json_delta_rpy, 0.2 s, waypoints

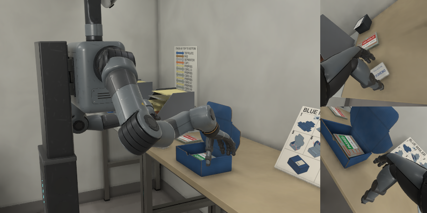R 452 -219 914, 9 3 -100, 91 41 9, 96, tips 17 -16 120, 29 109 122, 6 110 123, -18 110 119. L 471 331 835, -1 1 -100, -93 -36 1, 79, tips 17 1 124, 28 -94 125, 6 -95 124, -17 -95 121. Base. Camera -259 -1274 1344, 40 90 -18, 91 -41 -2

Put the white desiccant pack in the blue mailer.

{"right": {"position": {"x": -0.2, "y": 0.1, "z": 0.0}, "thumb": {"thumb_x": 0.4, "thumb_y": -0.1, "thumb_z": 0.2}, "index": {"index_x": 0.4, "index_y": -0.6, "index_z": 0.5}, "middle": {"middle_x": 0.0, "middle_y": -0.7, "middle_z": 0.3}}, "left": {"position": {"x": -0.8, "y": 0.3, "z": -24.1}, "rotation": {"roll": 0.0, "pitch": 0.0, "yaw": -0.2}, "grip": 0.78, "thumb": {"thumb_x": 0.0, "thumb_y": -7.0, "thumb_z": 1.0}, "index": {"index_x": 0.0, "index_y": 5.0, "index_z": 0.0}, "middle": {"middle_x": 0.0, "middle_y": 1.0, "middle_z": 0.0}, "ring": {"ring_x": -0.1, "ring_y": 2.9, "ring_z": 0.0}}}
